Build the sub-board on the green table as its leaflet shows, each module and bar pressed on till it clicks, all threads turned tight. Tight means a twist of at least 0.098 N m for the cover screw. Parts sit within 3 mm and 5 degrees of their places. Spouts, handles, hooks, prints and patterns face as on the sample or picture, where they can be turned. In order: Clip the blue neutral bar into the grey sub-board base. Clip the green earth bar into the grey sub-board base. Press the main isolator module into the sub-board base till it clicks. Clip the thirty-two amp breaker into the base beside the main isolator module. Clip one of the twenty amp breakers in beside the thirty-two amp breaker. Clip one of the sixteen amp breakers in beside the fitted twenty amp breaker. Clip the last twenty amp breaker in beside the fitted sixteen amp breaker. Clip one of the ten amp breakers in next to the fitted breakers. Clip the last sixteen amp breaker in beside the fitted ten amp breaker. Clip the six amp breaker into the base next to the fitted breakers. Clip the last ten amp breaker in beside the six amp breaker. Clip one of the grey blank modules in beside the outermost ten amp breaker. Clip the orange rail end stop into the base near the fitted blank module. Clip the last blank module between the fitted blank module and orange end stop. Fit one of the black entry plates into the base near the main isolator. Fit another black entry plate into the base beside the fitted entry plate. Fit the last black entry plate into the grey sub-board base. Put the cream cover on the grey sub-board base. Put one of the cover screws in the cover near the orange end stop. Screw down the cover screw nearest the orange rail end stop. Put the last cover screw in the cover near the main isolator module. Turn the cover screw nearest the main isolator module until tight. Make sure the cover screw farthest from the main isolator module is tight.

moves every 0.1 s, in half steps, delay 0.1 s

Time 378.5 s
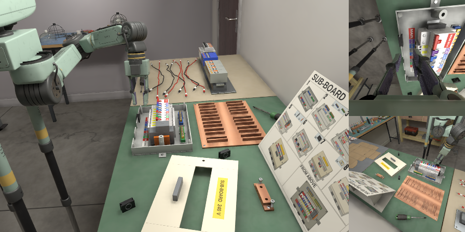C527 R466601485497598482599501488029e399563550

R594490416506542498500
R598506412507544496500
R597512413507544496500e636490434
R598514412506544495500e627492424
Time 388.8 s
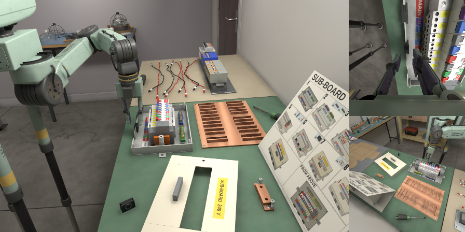C527 R458610465500600500600500492029e418553543

R506484370498540501500e631468415
R506494370498540501500e624478408
R506498370498540501500e616482396
R508500369500542500500e607484385
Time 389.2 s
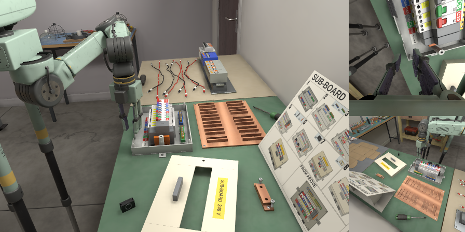C527 R460607438500600501594500465029e445547523

R508500369499542498500e595490380
R508502369497540500500e581496377
R506504367497542500500e571502372
R508508366497542500500e561510370
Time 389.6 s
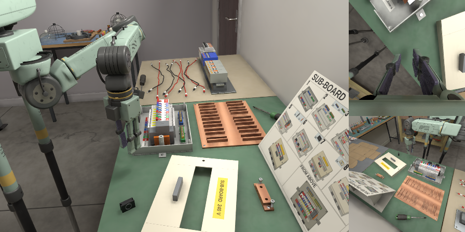C527 R461607411499600501579501439029e463546497

R509514373499540498500e548514376
R507522380499536498500e537518381
R505532411499528498500e524522412
R504540441497518500500e515524444
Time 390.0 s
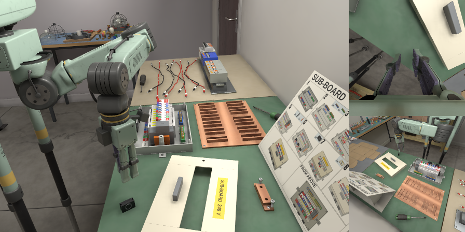C527 R462610385500600501560501420029e471549473

R505534472497510500500
R503522492
R500510500499500498500
hold
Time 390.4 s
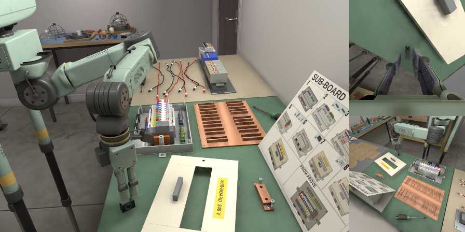C527 R463616380500600500554501416029e472552469

hold
hold
R502508499
R500520497500502500500
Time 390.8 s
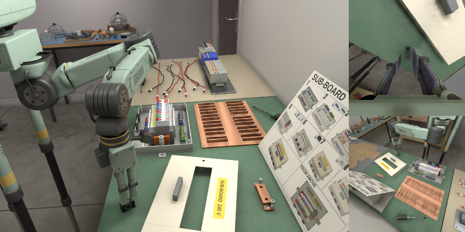C527 R463617380500600500555500416029e472552469

R500532497
R502538499
R500532500
R500520500
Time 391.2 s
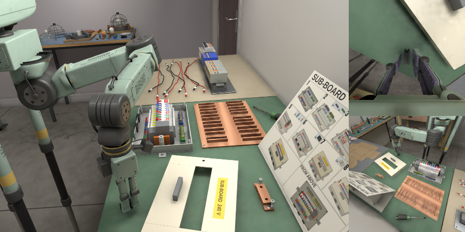C527 R463624379500600500554500416029e474556469

hold
R500502500
R500500500500500500471
hold
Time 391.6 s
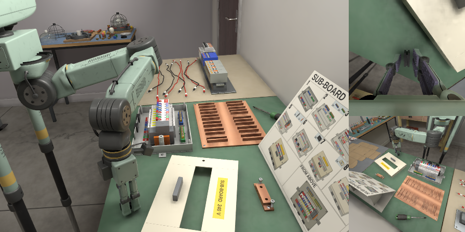C527 R463625379500600500554500416029e474557469

hold
hold
hold
hold
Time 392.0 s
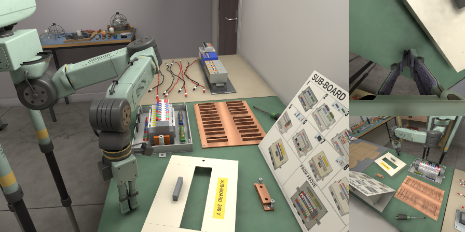C527 R463625379500600500554500416012e474557469

hold
hold
hold
hold
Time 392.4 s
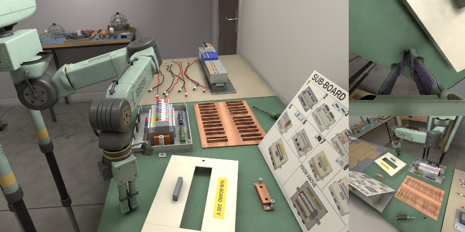C527 R463625379500600500554500416012e474557469

hold
hold
R499486508500498500500e496486511
R500470521498492501500e493478525
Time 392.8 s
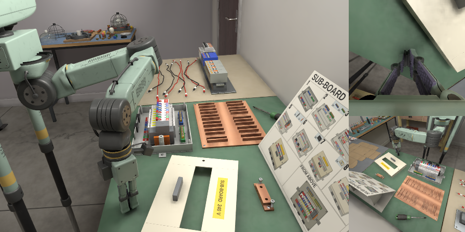C527 R463624380500600500554500416012e474556469

R496456554498480501500e484470561
R494454587497468503500e475474593
R494456612497458503500e463476622
R493462620497452505500e450480628
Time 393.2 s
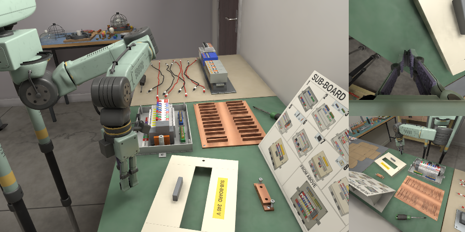C527 R462614396499600497571499429012e468550488

R493468626498450504500e436484633
R491472627498450504500e424494632
R493476628497450505500e409498630
R492480631497450505500e393502627
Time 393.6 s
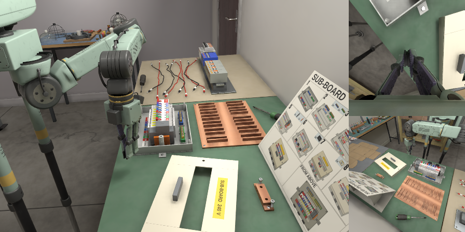C527 R460608422498600494591499459012e452548516

R493484628497450503500e383512618
R491490627497450503500e374520608
R494504614497456503500e382524587
R495518592498466501500e404528563
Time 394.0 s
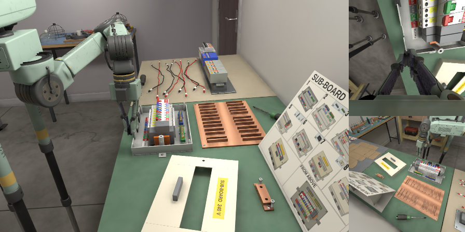C527 R459606448500599490600500492012e427552538

R498534555500478500500e441524536
R498542523e478522517
R501532504501498502500e500512506
R501516502e501504502
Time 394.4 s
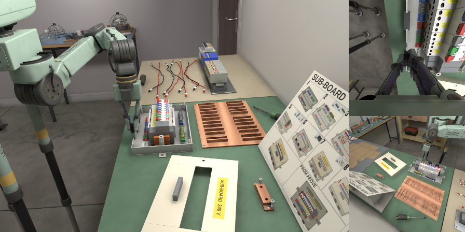C527 R458614455500599490600500502012e420557543

hold
R500500500
hold
hold
R500506500
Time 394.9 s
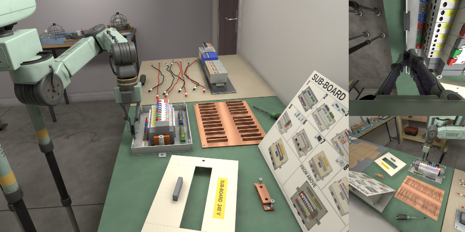C527 R458614455500599490600500502012e420557543

R498510501
R498514501
R498512501
R500508503
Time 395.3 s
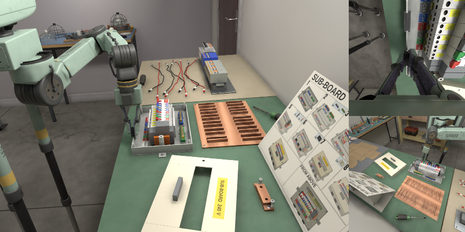C527 R458617455500599490600500502012e420558543

R500504506504500499500
R501502504513500499500
R500502500518500500500
R502504499516500500500
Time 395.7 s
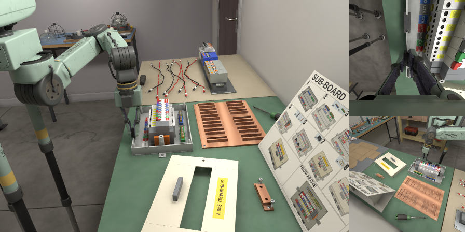C527 R458617455500600497600500502012e423554541

R500506500
R500506500
hold
hold
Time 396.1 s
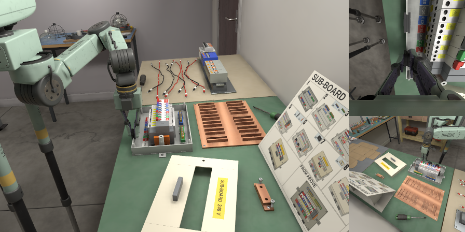C527 R458618455500600500600500502012e425553540

hold
R500510500
R500520500
R500522500
R500520500e502500499
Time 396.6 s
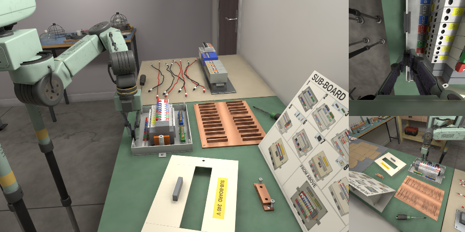C527 R458621455500600500600500502012e426555540

R500512500
hold
hold
R500502500500500500514
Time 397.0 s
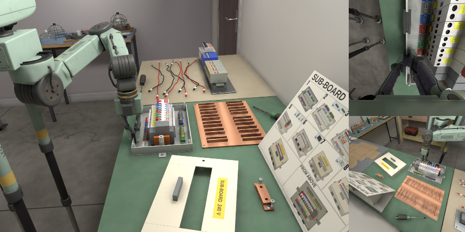C527 R458623455501600500600499502012e426554539

hold
hold
hold
hold
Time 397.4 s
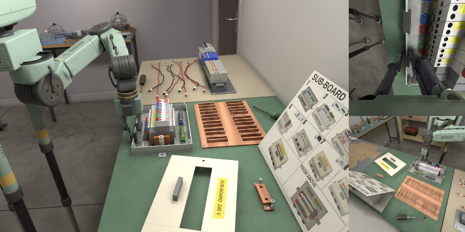C527 R458623455501600500600499502026e426554539

hold
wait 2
R500482497
R503462492500500500505
R516436473500502500500
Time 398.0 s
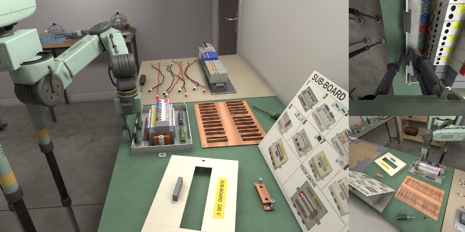C527 R458619454501600500600499502026e426553539

R528420449501506502500e550458457
R542426421501508502500e583466433
R551442397500510500500e609492413
R559462385498512501500e610500401
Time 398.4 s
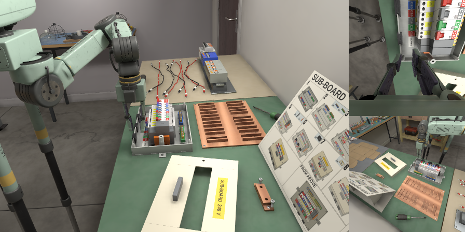C527 R466605439500600500600500496031e442547526

R560476384500512500500e595490393
R560486384499512498500e580486388
R559494382499512498500e570492389
R561500381499512498500e562500385
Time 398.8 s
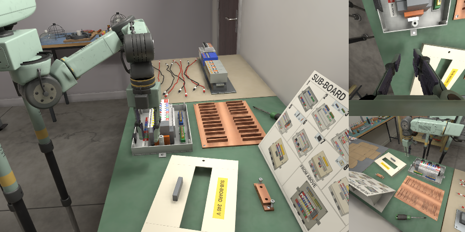C527 R479601415499600500599501488031e460546503

R562504382499512498500e553506382
R560510386499512498500e543512385
R555520396497512497500e534518393
R544532419499508496500
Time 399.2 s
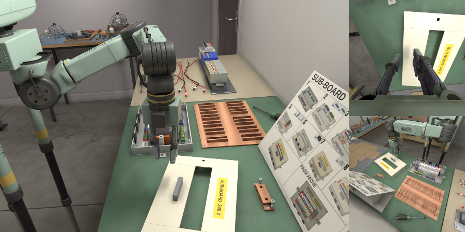C527 R491602391499600500598501479031e470548478

R529540445500506497500
R517534474
R508524493
R501512502
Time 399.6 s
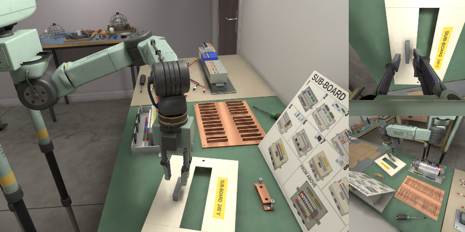C527 R495609384499600501597501476031e472552471

hold
hold
R501500502
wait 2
R500508500
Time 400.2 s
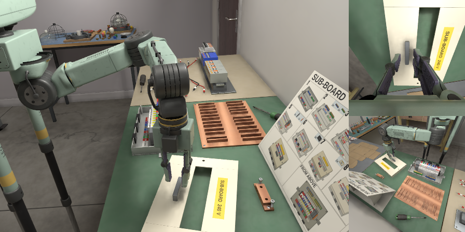C527 R495610384500600500597500476031e472552471

R500518500
R500530500
R500536500e503510503
R500530500
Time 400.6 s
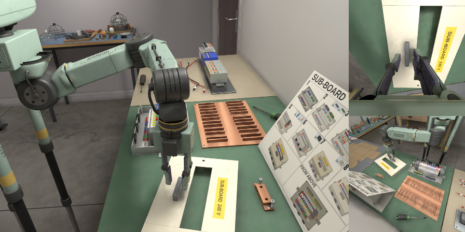C527 R495614384500600501597500476031e473555471

R500518500
R500508500
hold
hold
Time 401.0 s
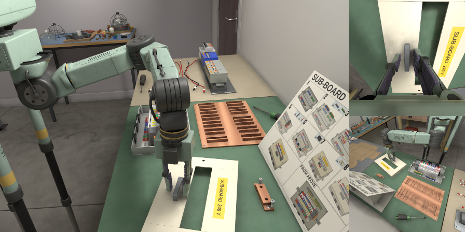C527 R495617384500600500597500476031e473556471

R500500500499500498469
hold
hold
hold
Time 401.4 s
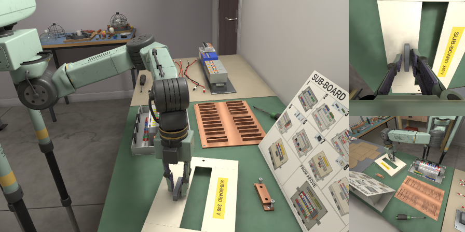C527 R495617384501600500597499476016e473556472

hold
hold
hold
hold
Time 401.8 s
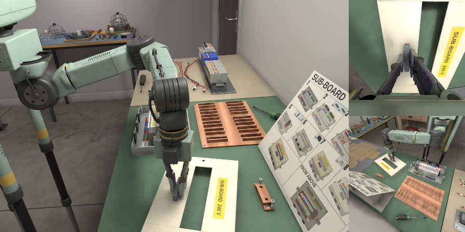C527 R495617384501600500597499476012e473556472

hold
hold
hold
hold
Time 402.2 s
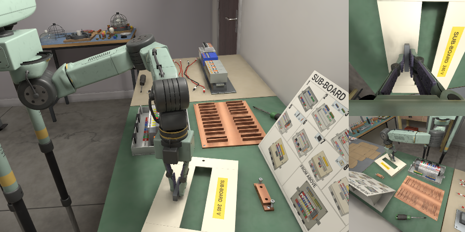C527 R495618384501600500597499476011e473556472

R498484501
R498464507
R496434522500498500500
R488412545500496500500e480454541
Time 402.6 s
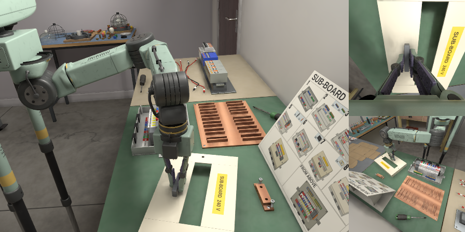C527 R494611386500600500597500477011e472553473

R481412572500494500500e470448569
R475424596500492500500e464458590
R471444613500490500500e457472603
R468456618500490500500e450480607
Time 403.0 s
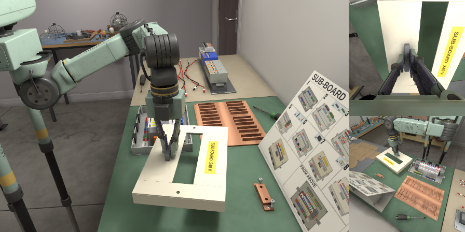C527 R490595404500600499598499482011e465544491

R468468621501490502500e443488608
R469476623501490502500e436494606
R468484621501490502500e431502603
R466486622501490502500e425510600
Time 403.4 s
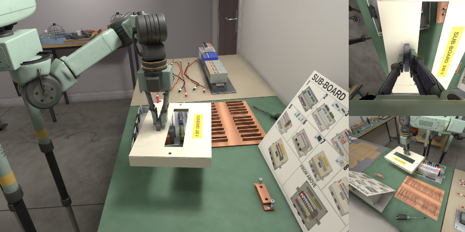C527 R483590429500600499599500489011e452543513

R466490628501490502500e415514598
R467494627500490500500e409520593
R466500622500490500500e406528584
R466508620503490500500e406532574
